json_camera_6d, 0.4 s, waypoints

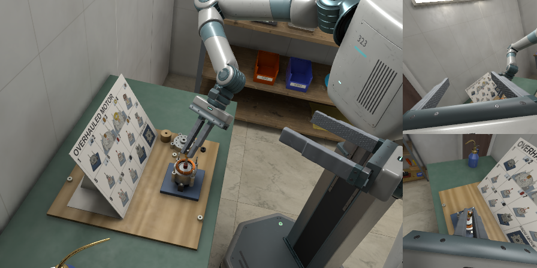R -41 56 1111, -51 86 11, -77 -50 39, 14. L 180 -12 624, -76 -46 45, 60 -24 76, 128. Base. Camera 1783, 13 -72 -68
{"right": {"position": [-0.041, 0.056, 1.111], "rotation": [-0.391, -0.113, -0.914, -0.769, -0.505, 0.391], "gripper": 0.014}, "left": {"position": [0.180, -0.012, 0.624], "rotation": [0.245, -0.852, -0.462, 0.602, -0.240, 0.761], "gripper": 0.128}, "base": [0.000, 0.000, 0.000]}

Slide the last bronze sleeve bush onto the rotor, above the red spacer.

{"right": {"position": [-0.045, 0.081, 1.136], "rotation": [-0.389, -0.117, -0.914, -0.768, -0.506, 0.392], "gripper": 0.000}, "left": {"position": [0.181, -0.012, 0.624], "rotation": [0.246, -0.852, -0.462, 0.602, -0.239, 0.762], "gripper": 0.128}, "base": [0.000, 0.000, 0.000]}
